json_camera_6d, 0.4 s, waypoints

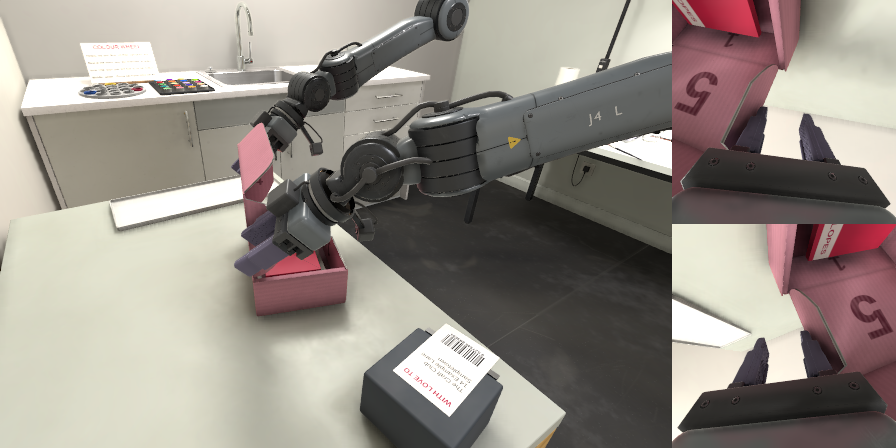R -185 -108 738, -63 77 -7, 45 29 -85, 46. L -115 35 504, -77 49 41, 3 67 -74, 46. Base. Camera 441, 4 -86 -51
{"right": {"position": [-0.185, -0.108, 0.738], "rotation": [0.635, 0.564, 0.528, 0.446, 0.290, -0.847], "gripper": 0.046}, "left": {"position": [-0.115, 0.035, 0.504], "rotation": [0.636, 0.558, 0.533, 0.029, 0.673, -0.739], "gripper": 0.046}, "base": [0.000, 0.000, 0.000]}

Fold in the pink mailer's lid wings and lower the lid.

{"right": {"position": [-0.145, -0.083, 0.760], "rotation": [0.719, 0.395, 0.572, 0.540, 0.202, -0.817], "gripper": 0.048}, "left": {"position": [-0.077, 0.055, 0.534], "rotation": [0.770, 0.493, 0.406, -0.088, 0.712, -0.697], "gripper": 0.048}, "base": [0.000, 0.000, 0.000]}
